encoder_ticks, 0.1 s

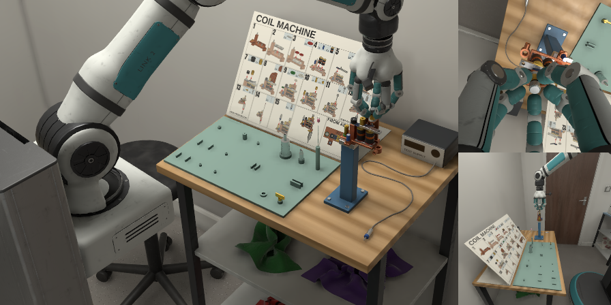R joints 15 41 77 0 62 -78, 676 -166 278, 0 1 -100, 46 89 1, 22, tips 0 -19 146, 17 -6 146, 11 15 146, -11 15 146, -18 -6 147. Torso joints 789. Base. Camera -444 -944 1162, 54 60 -59, 71 -70 -6
2222,2515,2927,2053,2748,1157,22,0,-19,146,17,-6,146,11,15,146,-11,15,146,-18,-6,147,789,0,0,2048

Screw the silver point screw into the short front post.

2222,2516,2926,2052,2751,857,22,0,-19,146,17,-6,146,11,16,146,-11,16,146,-18,-6,147,789,0,0,2048
